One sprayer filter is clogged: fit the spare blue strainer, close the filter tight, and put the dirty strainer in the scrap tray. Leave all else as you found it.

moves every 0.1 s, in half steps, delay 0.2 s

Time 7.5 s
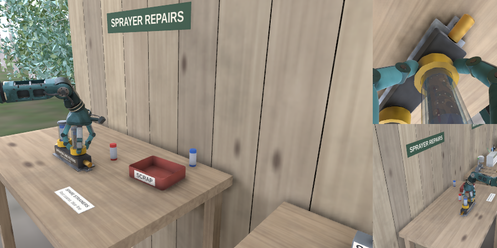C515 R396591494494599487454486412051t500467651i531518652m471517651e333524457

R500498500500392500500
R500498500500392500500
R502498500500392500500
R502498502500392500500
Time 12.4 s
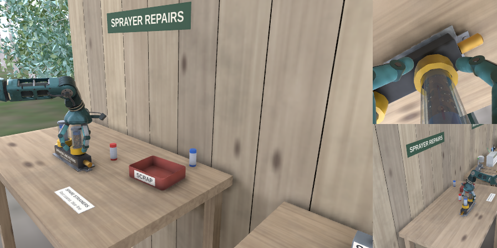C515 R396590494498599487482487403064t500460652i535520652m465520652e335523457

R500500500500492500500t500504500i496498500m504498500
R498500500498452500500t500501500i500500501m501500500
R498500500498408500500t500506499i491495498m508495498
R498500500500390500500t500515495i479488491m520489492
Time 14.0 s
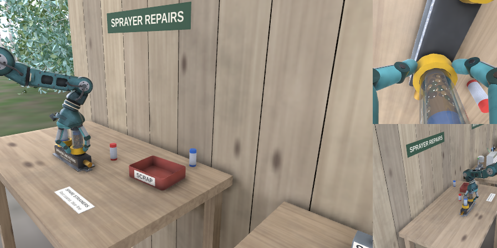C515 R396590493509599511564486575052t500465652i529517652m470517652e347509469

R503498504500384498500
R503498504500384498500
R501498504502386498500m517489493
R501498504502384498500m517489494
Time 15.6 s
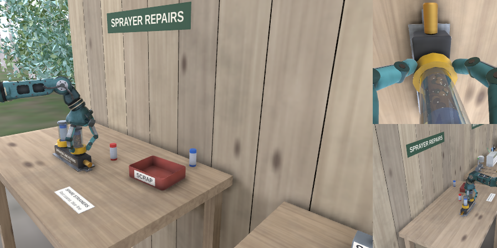C515 R396589493487599495405486472052t500465652i530517652m471517652e329525458

R500500500500502500500t500498500
R500500500500510500500t500498500i501501500m499501500
R498500500500548500500t500498500i502501500m498501500
R498500498500590500500t500497500i503502500m497502500
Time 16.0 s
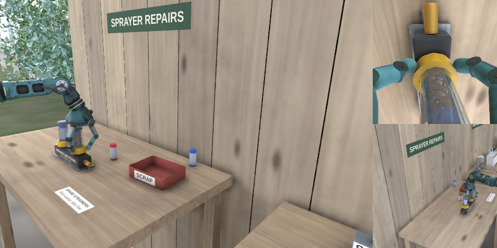C515 R396589493487599496405486473056t500463652i532518653m469518652e330525459

R500502498500610500500t500498500
R500500500500614498500
R500500500500616498500t500499500
R500500500500616498500
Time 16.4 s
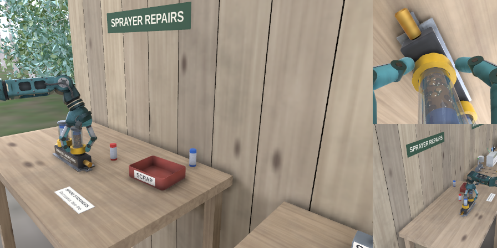C515 R396589493487599505408486538063t500460652i534520653m466520652e332523463

R498500500498614500500m499501500
R498500500498614500500
R500500500500614500500
R500500500500612500500
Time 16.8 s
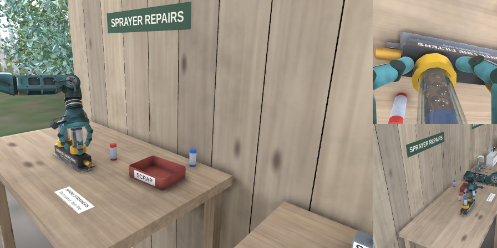C515 R396589493496599512470487595064t500460652i535520653m465520652e339516468

R500498500500612502500
R500498500500614502500
R500498500500614500500
R498498500500614500500
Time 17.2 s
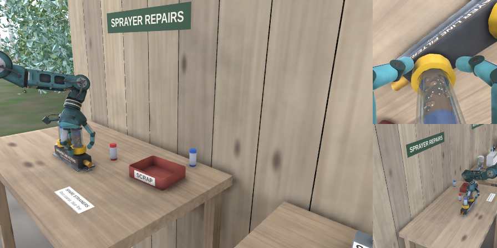C515 R396589494507599511552487584064t500460652i535520653m465520652e349506470

R500500500500614500500
R500500500500614500500
R500500500502614500500
R500500500502614500500
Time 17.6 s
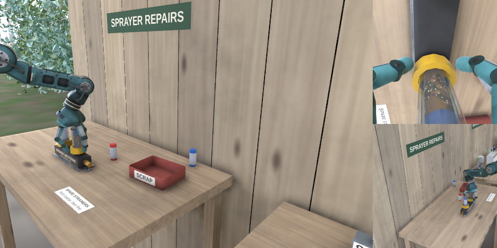C515 R396589494513599501598487515064t500460652i535520653m465520652e351507467

R500500502502614500500
R500500502500614500500
R500500500500614502500
R500500500502614500500
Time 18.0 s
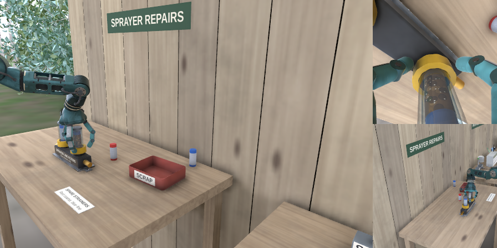C515 R396589494510599492575487435064t500460652i535520653m465520652e344516460

R500500500502614500500
R500500500500604500500
R500500500500564500500
hold
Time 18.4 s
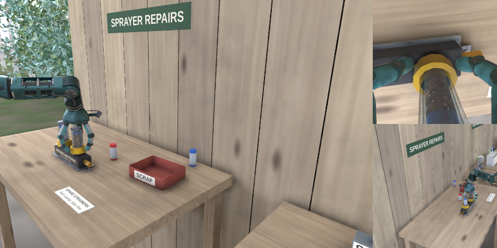C515 R396589494500599488500488401064t500460652i535520653m465520652e335522457

R500500500500504498500
hold
hold
R498502498500498500500t500502500i497498500m502499500
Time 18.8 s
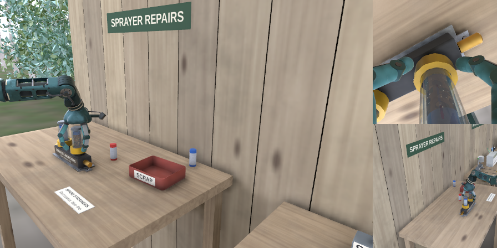C515 R396589494498599488481488403064t500460652i535520653m465520652e334523456

Rt500504500i495497500m504498500
Rt500504500
R500500500500490502500t500504500i496498500m504498500
R500500500500450502500t500500501i498499499m501500500
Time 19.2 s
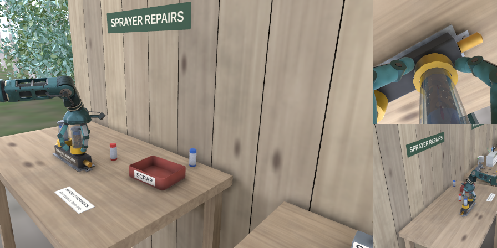C515 R396589494498599488481488402059t500462652i532518653m467519652e334524456

R500500500500410500500t500506499i490494497m508495498
R498500500500390500500t500514496i481489493m517490494
R498498500500386500500t500520493i476486490m523487491
R498498500500386500500t500517494i479488491m519489492
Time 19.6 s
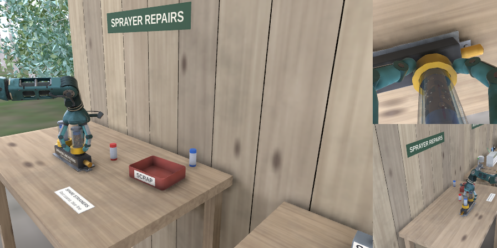C515 R396590493504599488527488405054t500464653i530517652m470517652e340519458

R498498500500386500500t500514495i481489492m516490493
R498498500500386500500t500513496i483490494m514491495
R500498500500386500500t500512496i484490494m513492495
R500498500500386500500i485491494
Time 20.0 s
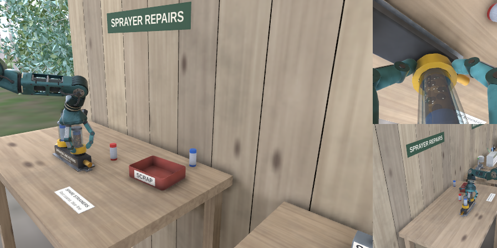C515 R396590493512599495590487459052t500465652i529517652m471517652e348511463

R500498500498386500500t500511496m513492495
R500498500498386500500t500512496m513492495
R500498500500386500500
R500498500500386500500t500513496i484490494m514491495
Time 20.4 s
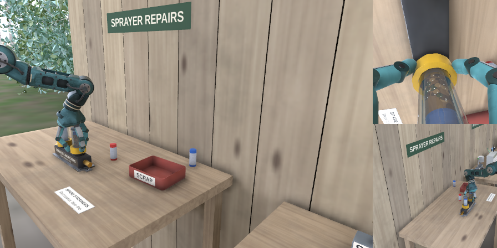C515 R396589493511599505590488542052t500464652i529517652m471517652e351504469

R500498500500386498500t500514495i483489493m515491494
R500498500500386498500
R502498500500386500500t500514496i483489493m515490494
R502498500500386500500i483489493m515490494
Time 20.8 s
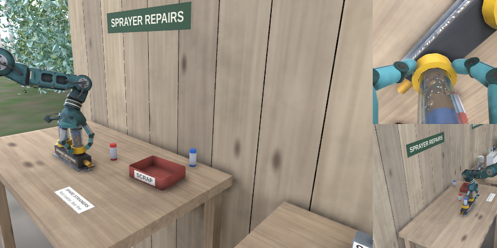C515 R396589493503599512526487596052t500465652i529517652m471517652e344512470

R500498502500386498500i483488493m515490494
R500498502500386498500i483488493m515490494
R500498502500386500500i483488493m515490494
R500496502500386500500i483488493m515490494
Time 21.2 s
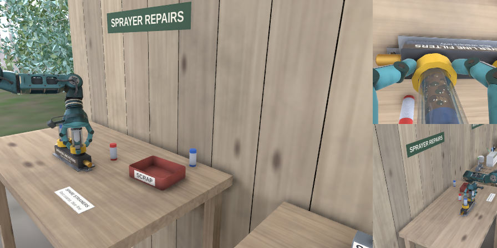C515 R396589493493599510444488582052t500464652i529517652m471517652e335520465

R500494502500386500500i484488493m514490494
R500492502502386498500i484488493m514490494
R500492502502394498500i484488493m514490494
R502492502502434498500i484488493m514490494
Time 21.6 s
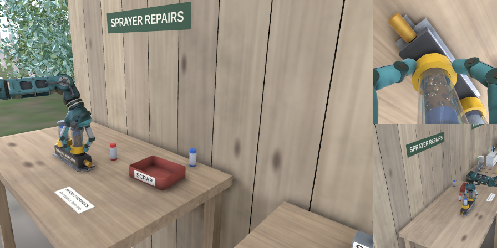C515 R396589493487599501401487511052t500464652i529517652m471517652e329525459

Ri484488494m513490495
Ri485488494m513490495
Rt500513496i485488494m513490495
Rt500510497i488491496m510492496
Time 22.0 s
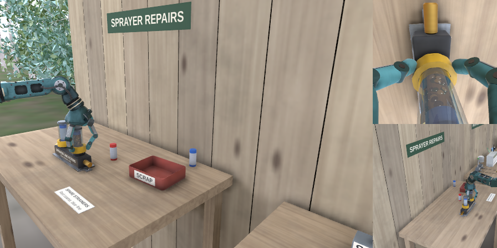C515 R396589493488599497405488471052t500465652i530517652m471517652e328526458

R500496500t500503499i496497499m503497499
R500498500t500499500i501500500m499500500
Rt500499500
R500500500498510500500t500498500i501501500m499501500
R500502498498550502500t500497500i501501500m498501500
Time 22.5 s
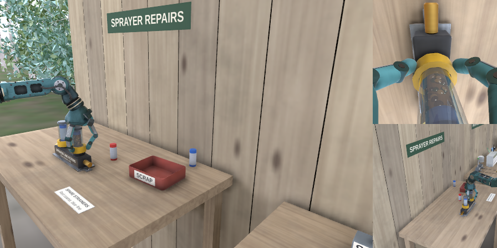C515 R396589493489599497405488472055t500464652i531518653m470518652e328526458

R500502498500590502500t500496500i502501500m497502500
R500502498500610500500t500498500
R498500498498614500500i503501500m498501500
R498500498500614500500m498501500
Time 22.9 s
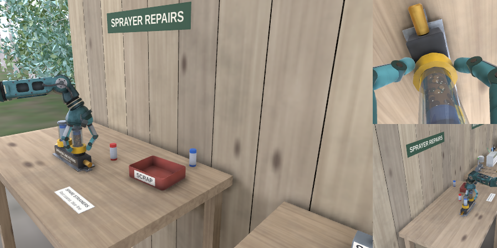C515 R396589493488599503402487517061t500460652i533519653m467519652e330524461

R500500500500614500500
R500500500500614500500t500499500
R500500500500614500500
R498500500500614502500
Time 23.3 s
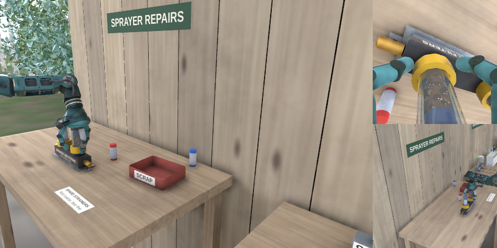C515 R396589493494599511450487586064t500460652i535520653m465520652e337518467

R498498500500614502500
R500498500500614500500
R500500500500614500500
R500500500500614502500
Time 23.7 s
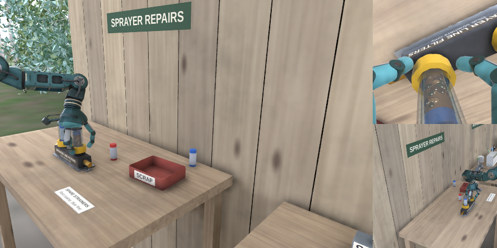C515 R395589494504599512533487594065t500459652i535520653m465520652e346510470

R500498500500614502500
R500498500500614500500
R500500500500614500500
R500500500500612500500
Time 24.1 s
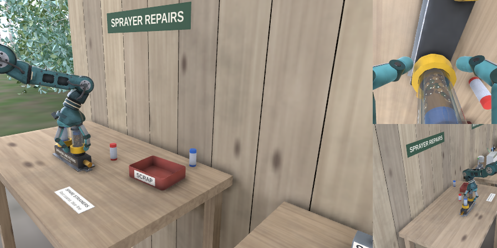C515 R396589494512599505593487536065t500459652i535520653m465520652e350506468

R500500500500612500500
R500500500502614500500
R500500502502614500500
R500500500502614500500
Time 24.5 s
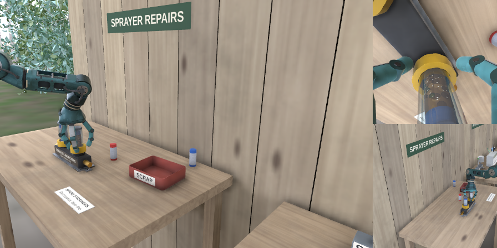C515 R396589494511599494588487453065t500459652i535520653m465520652e346514461

R500500500500614500500
R500500500500614500500
R500500500502606500500
R500500500502566500500
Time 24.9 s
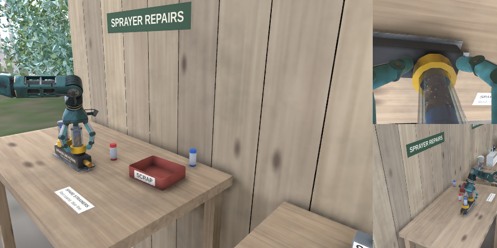C515 R396589493503599487521487403065t500459652i535520653m465520652e337521457

hold
hold
hold
R500502500t500504500i495497499m504498500
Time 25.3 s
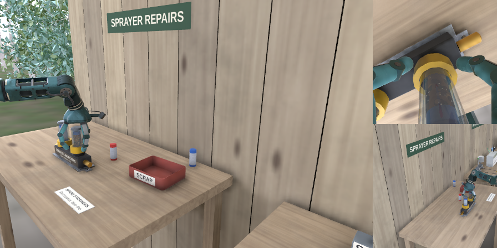C515 R396589494498599488481488402065t500459652i535520653m465520652e334523456

hold
Rt500504500i495497500m504498500
R498500500500492500500t500504500i497498500m504498500
R498500500500452500500t500502500
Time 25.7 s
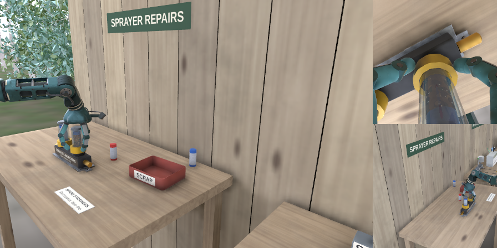C515 R396589494498599488482488402057t500463652i531518652m468518652e334523456

R498500500498408500500t500510497i486492495m513492495
R500500500500388500500t500518494i476486489m523487490
R500498500500386500500t500519493i475485488m523486489
R500498500500386500500t500517494i477487490m521488491
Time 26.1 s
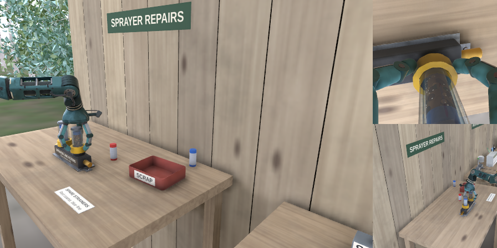C515 R396589493505599488538487408052t500465652i530517652m471517652e340519458

R500498500500386500500t500516495i479488491m520489492
R500498500500386500500t500515495m519489492
R500498500498386500500i480488492
R500498500498386500500i480488492m518490493
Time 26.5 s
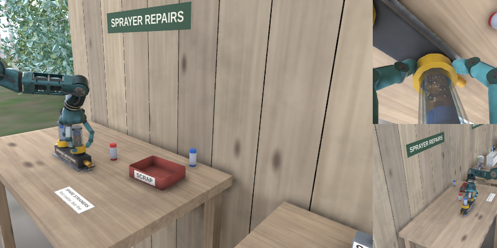C515 R396589493512599497594488469052t500465652i530517652m471517652e348511463

R500498500498386500500i481488492
R500498500498386498500i481488492
R500498500500384498500
R500498500500384498500
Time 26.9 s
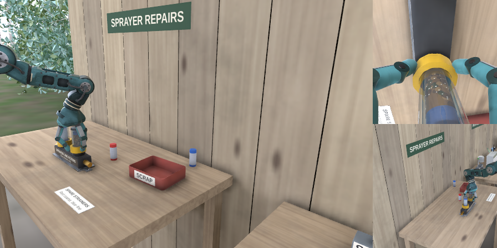C515 R396589493510599507585488550052t500465652i530517652m471517652e351506469

R502498502498386498500
R502498502498386498500
R500498502500384498500
R500498502502384498500
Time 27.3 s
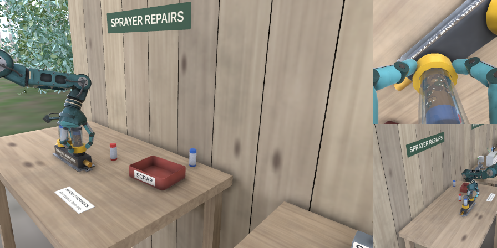C515 R396589493501599512517488598052t500465652i530517652m471517652e344511470

R500498502502384498500
R500498502500384498500
R500498502499384496500
R500496502502386498500
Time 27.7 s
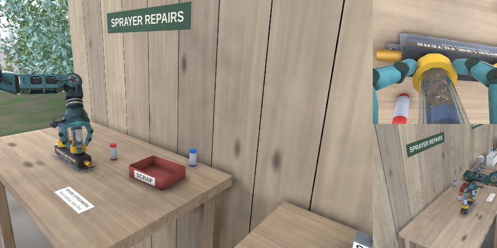C515 R396589493491599509437487576052t500465652i530517652m471517652e335519466

R500494502502386498500i481488492
R500492502502384498500i481488492
R500492502502392498500i481487492
R502492502504434497500i481487492
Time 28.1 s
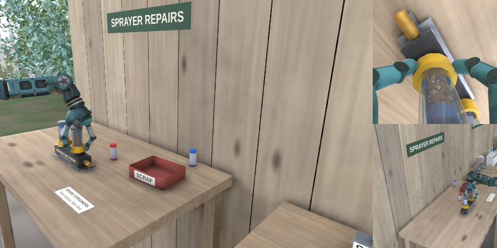C515 R396588493487599499401487501052t500465652i530517652m471517652e329525460

R502494500504476497500i481487492
Ri481487492
Ri481487492
Ri481487492
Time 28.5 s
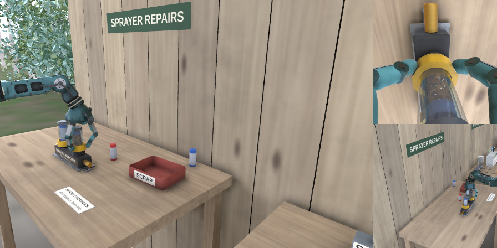C515 R396587493489599497405488471052t500465652i530517652m471517652e329526458

Ri481487492
Rt500511497i486490495m514492495
R500504500t500504499i495497499m505497499
R500508500t500499500i501500500m499500500
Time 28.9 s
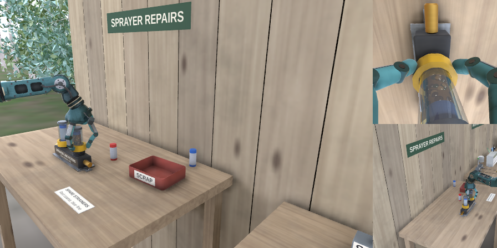C515 R396587493489599497405488471052t500465652i530517652m471517652e328526458

R500506500t500499500m499501500
R500498500500502498500t500498500i501501500m499501500
R500476500501512494500t500498500i501501500m499501500
R498452500502524488500
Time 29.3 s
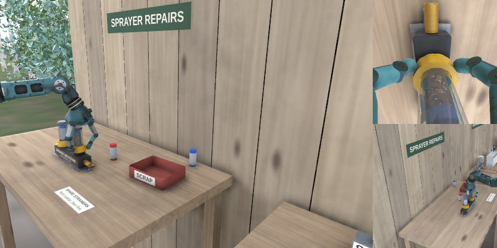C515 R396588493489599497405489472056t500463652i532518652m469518652e328526458

R496444499502528486500
R496450499502524486500i502501500m498501500
R498470500501514492500t500499500
R500492500500506498500m498501500
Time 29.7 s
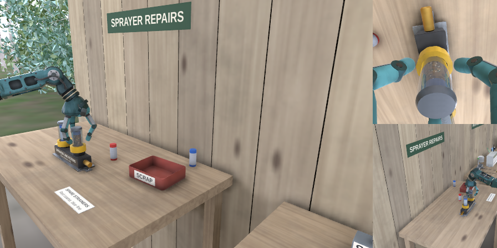C515 R396577493499600500401499490059t500462652i533519652m468518652e323528457

hold
hold
Rt500502500i498499500m502499500
Rt500507500i493496500m507496500
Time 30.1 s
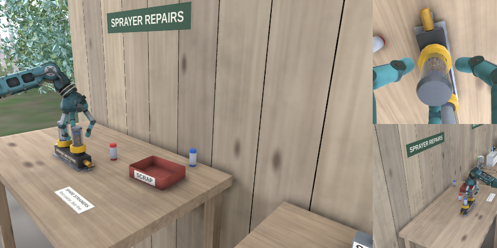C515 R396576493500600500400500493062t500461652i534520652m466519652e323528457

Rt500511500i490494500m510494500
Rt500510500i490494500m510494500
Rt500507501i494497500m506497500
Rt500506499i492495497m508495497
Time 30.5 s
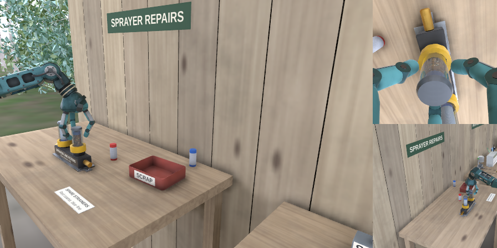C515 R396576493500600500400500492042t500471652i525515652m475515652e323528457

Rt500514494i481489490m519489490
Rt500523488i470483482m529483482
R500498500t500523488i470483482m529483482
R500488500t500523488i470483481
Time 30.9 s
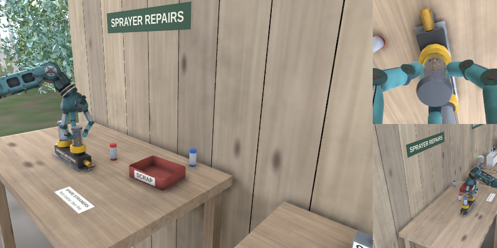C515 R396576493500600500400500492034t500474651i522513651m479512651e323528457

R500480500
R500482500
R500486500
R500484500
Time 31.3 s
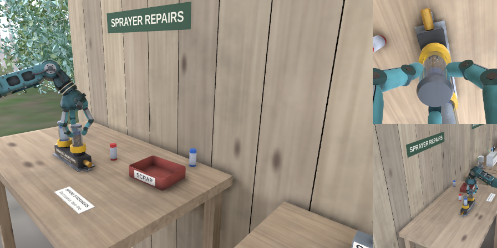C515 R396574493500600500400500492034t500474651i522513651m479512651e323528457

R500476500
R496464499
R498446500
R500430500
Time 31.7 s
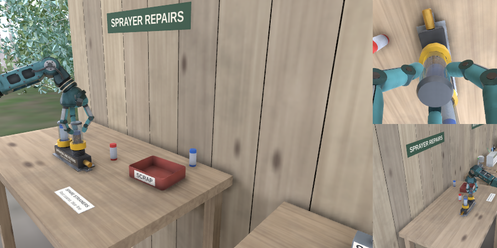C515 R396569493500600500400500492034t500475651i522513651m479512651e324528458

R500422500
R500430500
R498446500
R498470500
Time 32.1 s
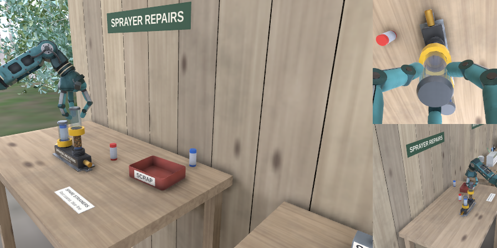C515 R396554493500600500400500492034t500475651i522513651m479512651e328525460

hold
hold
hold
hold
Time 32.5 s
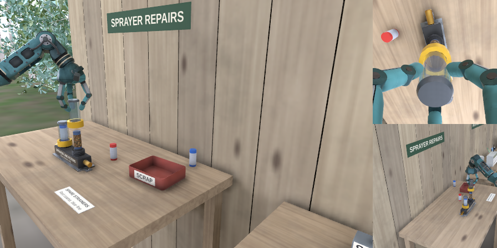C515 R396550493500600500400500492034t500475651i522513651m479512651e330524461

hold
R495472495
R488450488500502500500
R476464473500506500500
R462498459500506500500
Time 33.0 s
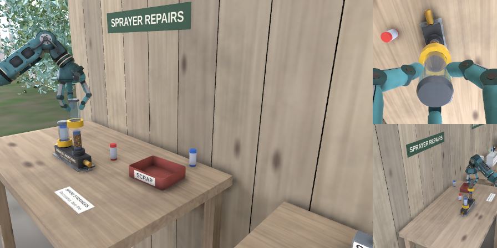C515 R395546493500600500400500492034t500475651i522513651m479512651e331524462

R455536452500508500500
R455564452498510500500
R457582456498510500500
R464592463498510500500
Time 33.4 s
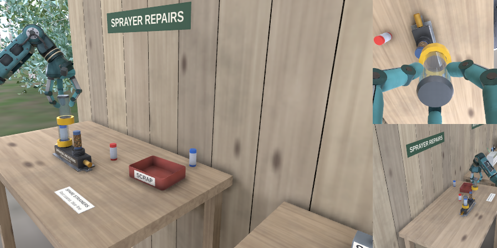C515 R387549484501600500400501498034t500475651i522513651m479512651e321530454

R472598472500512500500
R479600479500512500500
R484600484500508500500
R488596488498506500500
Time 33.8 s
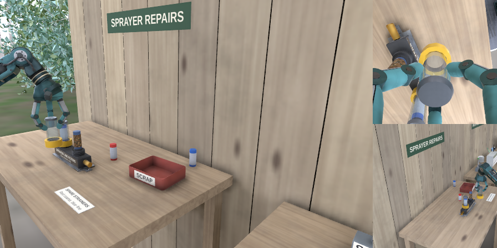C515 R380569477500600499400500507034t500475651i522513651m479512651e307535446

R495576493
R498556498500502500500
R500540500
R500530500
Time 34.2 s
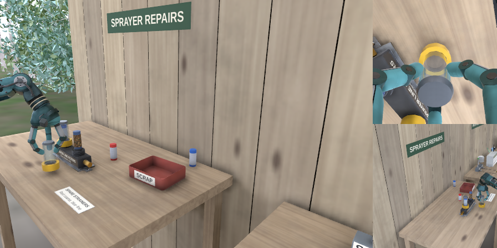C515 R378588474500600498401500510034t500475651i522513651m479512651e303535444

R500516500
hold
R500502500
hold
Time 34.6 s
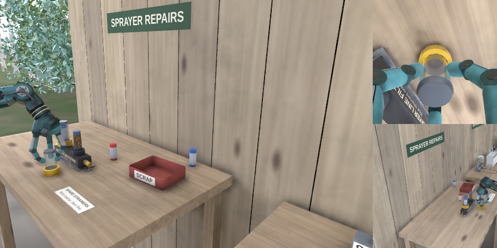C515 R378593474500600499401500511034t500475651i522513651m479512651e303535444

Rt500518492i477486487m522488488
Rt500506498i492495497m508496497
Rt500499500i500500501m499500500
Rt500499500i501500500
R500496502t500498500i501501500m499501500
R500472502t500498500i501501499m499501500
R502442502502500498500t500496500i503502500m497502500
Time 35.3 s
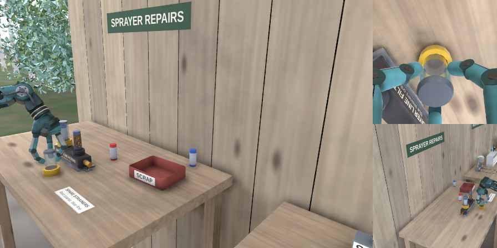C515 R377593474500600499401500511039t500472651i525514652m477513651e303535444

R505422505503500495500i503502500
R510414513503498493500t500499500i502501500
R522410523506496489500t500499500i501501500m497502500
R531412532508496485500i502501500
